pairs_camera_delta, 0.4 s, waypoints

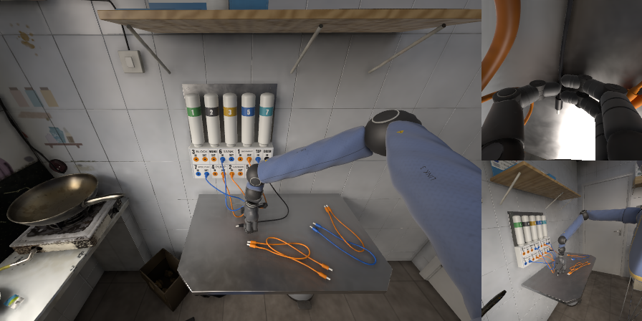R 36 336 929, -8 77 63, 24 63 -74, 0, tips 0 -14 159, 15 8 160, -15 9 160. Base. Head 7 31. Camera 771, 0 -86 -52

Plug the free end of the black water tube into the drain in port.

position x=+1 y=-18 z=-11 rotation rx=-0.1 ry=+0.0 rz=+0.0 thumb thumb_x=+0 thumb_y=+4 thumb_z=-3 index index_x=+0 index_y=-1 index_z=-1 middle middle_x=+0 middle_y=-2 middle_z=-1 | base forward=+0 left=+0 turn_left=+0.0 | head pan=-0.9 tilt=+0.7
